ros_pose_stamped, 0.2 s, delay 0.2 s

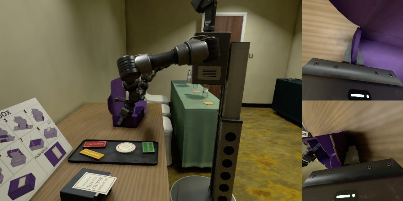R 557 -184 848, 15 64 -76, 2 -77 -64, 0. L 561 153 851, 47 1 -88, 3 -100 0, 9. Base. Camera 146 1204 1299, 19 -95 -26, -98 -20 1
right_pose: {position: {x: 0.5569, y: -0.1841, z: 0.8477}, orientation: {x: -0.937, y: 0.017, z: -0.073, w: 0.341}}
right_gripper: {position: 0.0000}
left_pose: {position: {x: 0.5611, y: 0.1532, z: 0.8511}, orientation: {x: -0.970, y: -0.013, z: -0.244, w: 0.002}}
left_gripper: {position: 0.0093}
base: {forward: 0.0000, left: 0.0000, turn_left: 0.000}

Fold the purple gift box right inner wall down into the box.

right_pose: {position: {x: 0.5560, y: -0.1615, z: 0.8815}, orientation: {x: -0.917, y: 0.044, z: -0.121, w: 0.379}}
right_gripper: {position: 0.0220}
left_pose: {position: {x: 0.5631, y: 0.1538, z: 0.8439}, orientation: {x: -0.968, y: -0.013, z: -0.250, w: 0.004}}
left_gripper: {position: 0.0053}
